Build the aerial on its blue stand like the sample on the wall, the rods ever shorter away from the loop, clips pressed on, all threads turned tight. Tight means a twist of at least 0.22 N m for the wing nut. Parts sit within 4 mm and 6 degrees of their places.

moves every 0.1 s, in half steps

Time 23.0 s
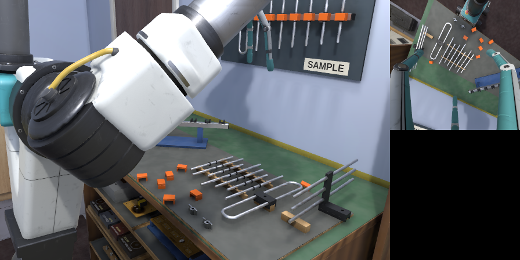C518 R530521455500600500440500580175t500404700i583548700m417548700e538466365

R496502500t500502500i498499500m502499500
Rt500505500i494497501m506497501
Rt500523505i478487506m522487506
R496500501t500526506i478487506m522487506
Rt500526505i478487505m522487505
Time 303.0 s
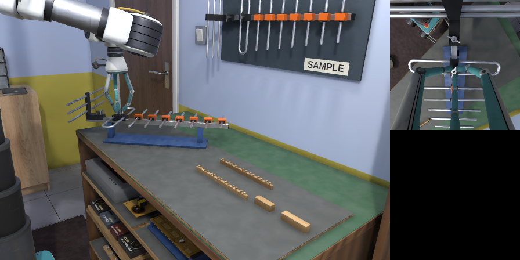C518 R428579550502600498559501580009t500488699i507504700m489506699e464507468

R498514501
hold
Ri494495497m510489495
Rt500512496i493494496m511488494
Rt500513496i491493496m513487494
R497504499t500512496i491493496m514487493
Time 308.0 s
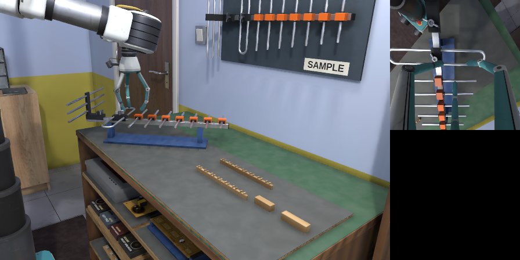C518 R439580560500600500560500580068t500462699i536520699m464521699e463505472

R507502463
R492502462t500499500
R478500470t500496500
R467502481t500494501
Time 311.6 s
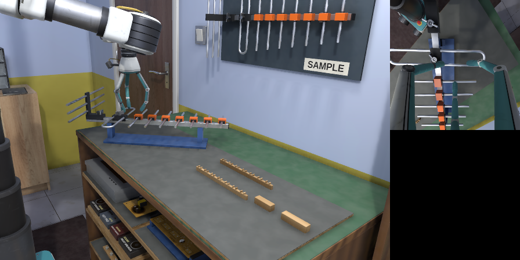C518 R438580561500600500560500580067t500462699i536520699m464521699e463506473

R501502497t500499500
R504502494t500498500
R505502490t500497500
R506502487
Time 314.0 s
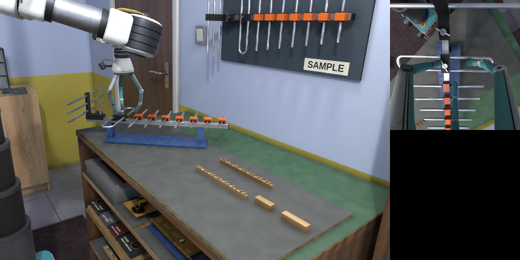C518 R432580555500600500559500580072t500456700i536520699m464521699e464507469

R489500515t500501499
R491500516t500502499
R496500517t500503499
R498500518t500504500
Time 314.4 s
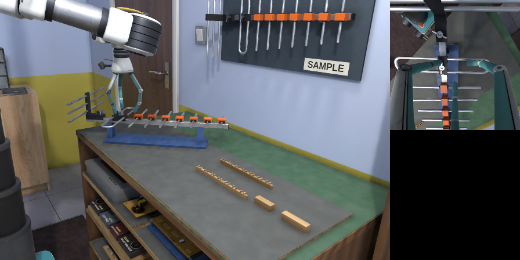C518 R432581558500600500559500580072t500455699i536520699m464521699e463507472

R500500517t500505500
R502500516t500506500
R505500517
R506500515t500507500
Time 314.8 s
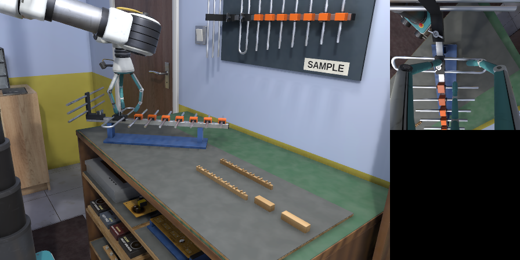C518 R432581560500600500559500581073t500454700i536520699m464521699e462507474

Rt500509499
Rt500510499
R501498508t500511499
Rt500512499
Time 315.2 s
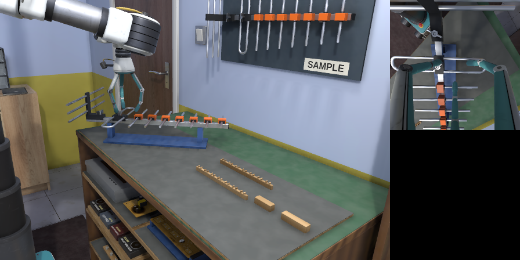C518 R432581560500600500559501581073t500454700i536520699m464521699e462507474

Rt500513499
Rt500513499
Rt500513499
R501500504t500505499i498499500m502499500
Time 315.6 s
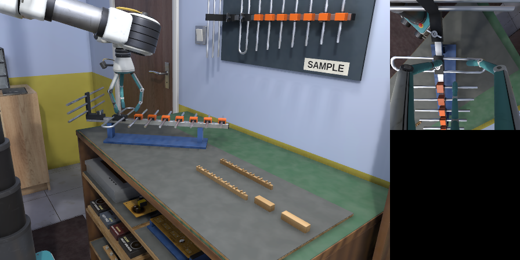C518 R432580560500600500559501581071t500456700i536520699m464521699e462506474

R496498500t500501499i493496500m507496500
R491496493t500500499i490494500m510494500
R489488489i490494500m510494500
R492482490i490494500m510494500
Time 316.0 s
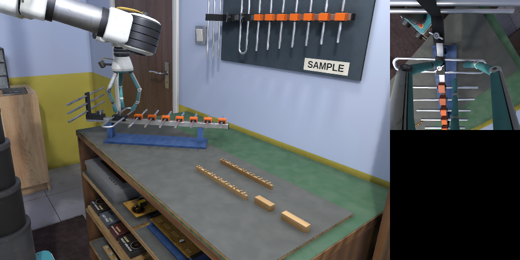C518 R431579559500600500560500580055t500456699i525514699m475514700e463506473

R495478493t500506500i495497499m505497499
R497480497500498500500t500520497i482490494m518490494
R495486493500494500500t500503500i497499500m503499500
R495494487500488500500t500502501
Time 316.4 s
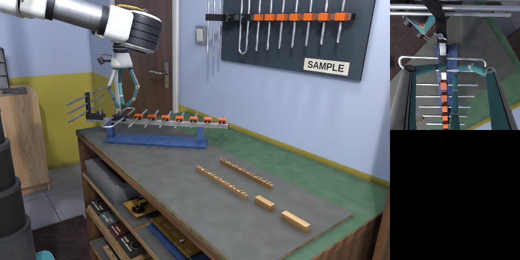C518 R431576558500600500558500582032t500466698i514508697m486508697e463505472

R493498481500482500500t500502502
R491500478500480500500t500511501
R491502478500480500500t500512500m499500500
R492502480500480500500t500510497i486492495m514492495
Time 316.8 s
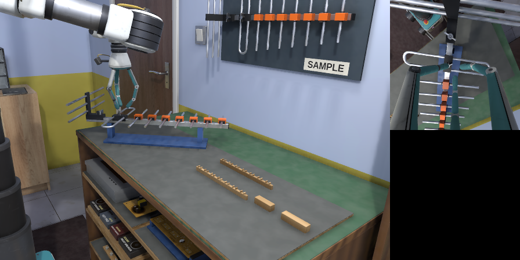C518 R430576554500600501548499588031t500477699i518511699m482511699e464504469

R492502480500480500500t500521492i470482487m530482487
R492502480500480500500t500502500i498499500m502499500
R492502480497482499500t500495503i514508505m486508505
R492502480497482499500t500490505
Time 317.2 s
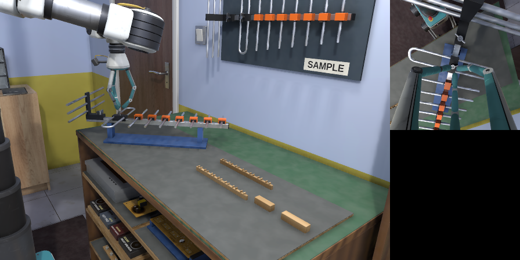C518 R429576551500600500538500593015t500482698i511506697m489506697e465504466

R492502480500480500500m492505502
R492502480500482500500
R494504485500488500500
R495506493
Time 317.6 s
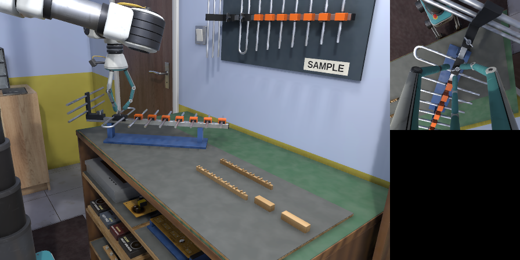C518 R428576547500600500527500596030t500479700i519511699m482511699e466504464

R496510500
R496516501
R498520501
R498520501
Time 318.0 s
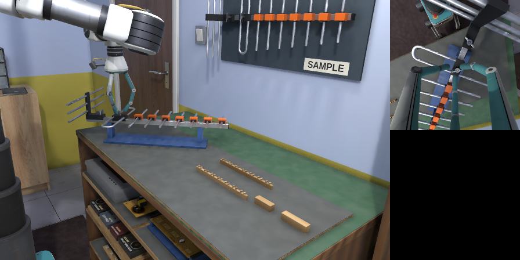C518 R428579547500600500527500596030t500479700i519511699m482511699e466505464

R497516499
R496512500
hold
hold
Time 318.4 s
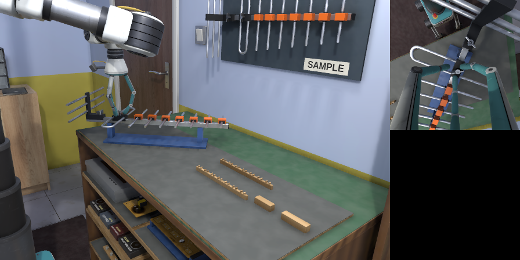C518 R428580547500600500527500596030t500479700i519511699m482511699e465506463

hold
R496502501500514500500t500503500i498499500m502499500e503496497
R494502502500530500500t500504499i496498499m504498499
R494500502500542500500t500516494i481489493m519489493
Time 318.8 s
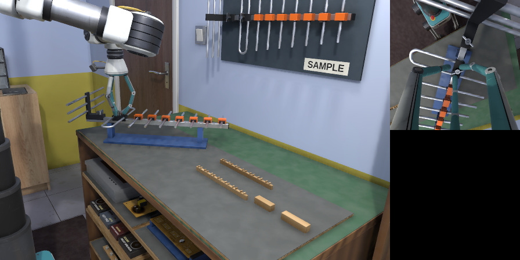C518 R428581547500600500538500593023t500482699i516509699m484509699e465506464

R494500502500544500500t500502500i498499500m502499500
R494500502500544500500t500509497i489494496m511494496
R494502500500544500500t500515495i477488490m523487490
R494502500500546500500t500495502i503504502m497501502
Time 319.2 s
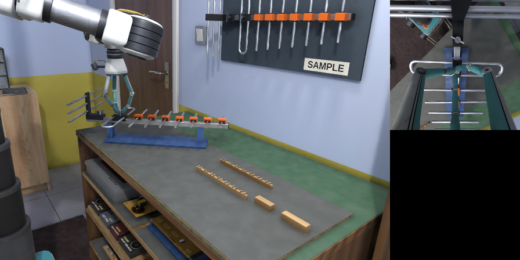C518 R428580548500600500562500579004t500497694i509501696m489507698e465508464

R494502500500546500500i506508504
R493502498499544498500t500485506i507510505m495502503
R494504502499544498500t500496501i506509503m496499501
R497504503500544500500i506510503
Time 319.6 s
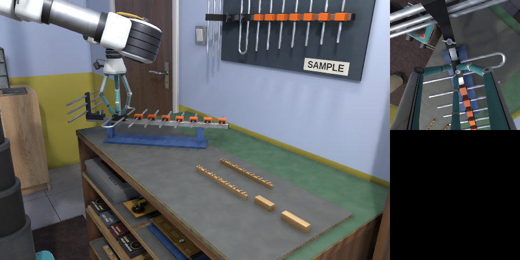C518 R427580547500600500579500562021t500482700i513504699m485512701e464510464

R498504505500546500500t500501499i506511503m498496500e497506499
R498504505500546500500i507512503m499495499
R498504505500546500500i507513503m499494499
R500504504500546500500i507514503m499493499
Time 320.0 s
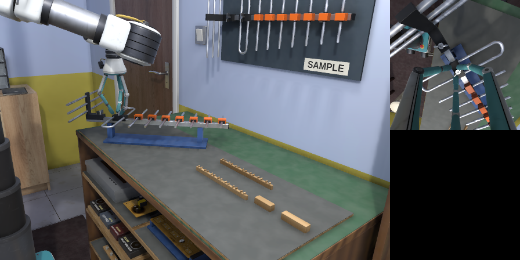C518 R426580548500600500594500535021t500483699i513504699m484513700e463512464

R500504504500546500500i508515503m500492499
R500504504499546498500i508516504m500491499
R500504504499546498500i509517503
R500504504499546498500i509518503m501490498
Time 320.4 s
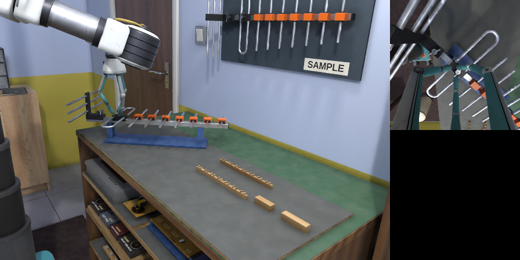C518 R426580549500600500600500508021t500483699i513503699m484513700e462514465

R501504504500544500500i509519504m501488498
R501504504500536500500i510520504m501487498e499502498
R503504503500528500500i510521504m501486498
R503504503500520500500i510522504m502485497
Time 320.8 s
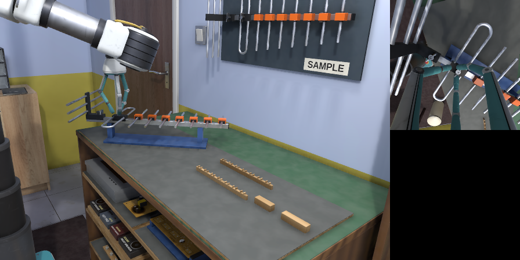C518 R426580549500600501599500488021t500483699i513503698m484514700e462516465

R503504501500518500500i511524504m502484497
R503504501500518500500i511525504m502483497
R503504501497518499500i511526504m503482497
R498502501500498500500i512527504m503481496
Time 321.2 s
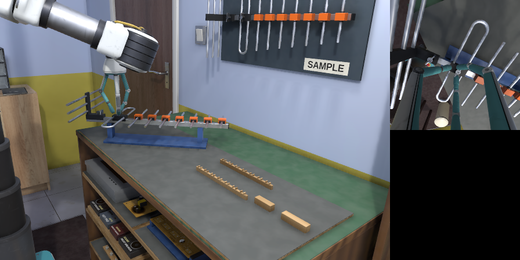C518 R426580549500600500598500479022t500483699i513504698m484513700e461516465

Ri512528504m503480496
Ri512528504m503479496
Ri512528504m503478496
Ri512528504m503477495
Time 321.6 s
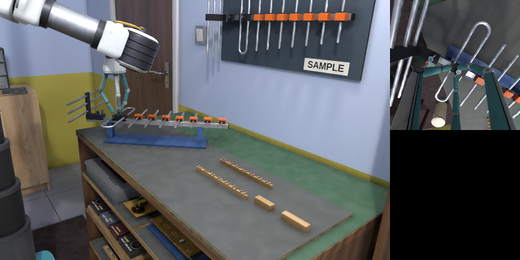C518 R426580549500600501599500484022t500483699i514506699m484513700e461516465

Ri512529504m504477495
Rt500499500i513529503m503476494
R501502502500494500500t500494500i519533502m498479495
R502504499500478500500t500488500i526537501m492482495
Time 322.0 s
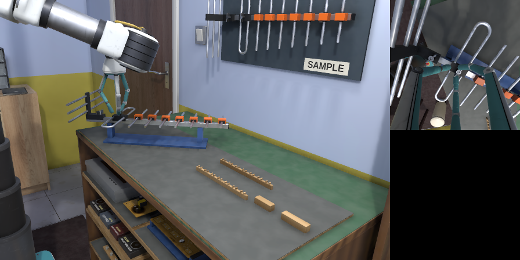C518 R426580549500600501599500485024t500481699i514507699m484513700e461516465

R504504499499466498500t500484500i533540499m485485496
R497502497498458501500t500483500i517507498m480494497
R495500498497456499500t500488500i500486499m485512501
R499502498498456501500t500493500i492479500m492518503
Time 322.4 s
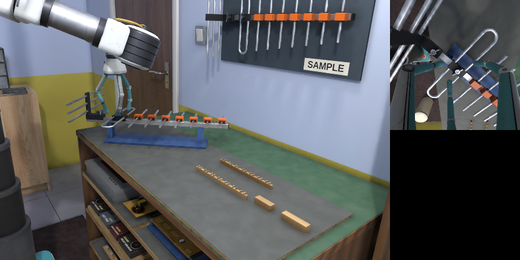C518 R427580549500600500599500512074t500460699i542532700m463506697e462515465

R501498497500458500500i492485500m499516503
R501492497500462500500i496492500m502511502
R501468497500472500500e512470497
R506440498e515458500
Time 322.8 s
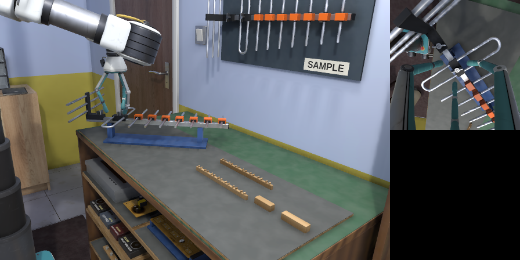C518 R427577548500600500595500532070t500459699i536521700m464521700e463512464

R518416491e520448490
R534408476e523446472
R552414456
R563430436
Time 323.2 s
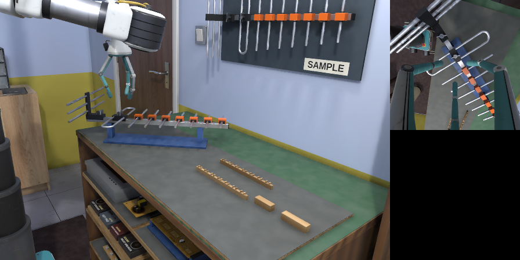C518 R434561543500600500594500533070t500459699i536521700m464521700e467503460

R569444424
R571450418
R571452418
R570454421
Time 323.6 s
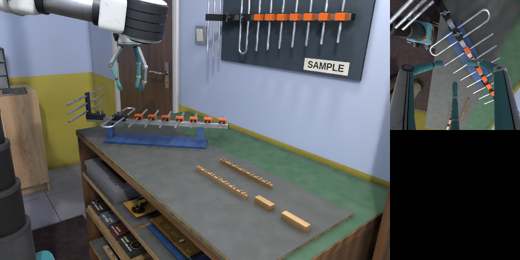C518 R448552529500600501594500533070t500459699i536521700m464521700e470496443

R560460433
R544468448
R526480468
R511492485
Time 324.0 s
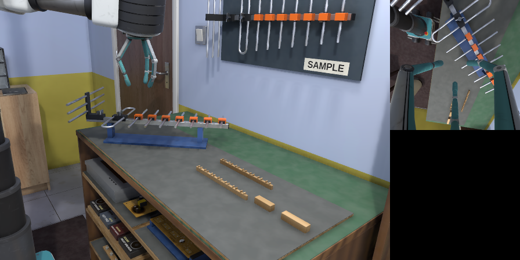C518 R456547520500600501594500533070t500459699i536521700m464521700e470492431

hold
hold
hold
hold
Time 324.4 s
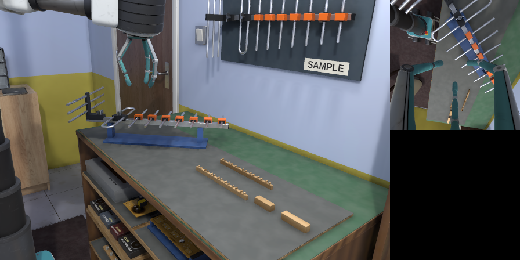C518 R456547519500600500594500533070t500459699i536521700m464521700e470492431

hold
hold
hold
hold
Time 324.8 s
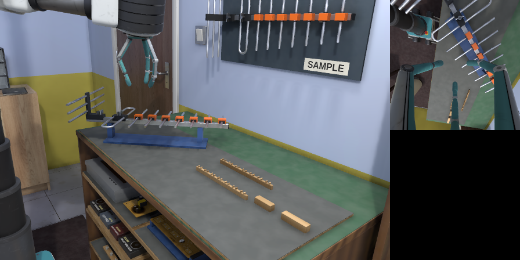C518 R456547519500600500594500533070t500459699i536521700m464521700e470492431

done
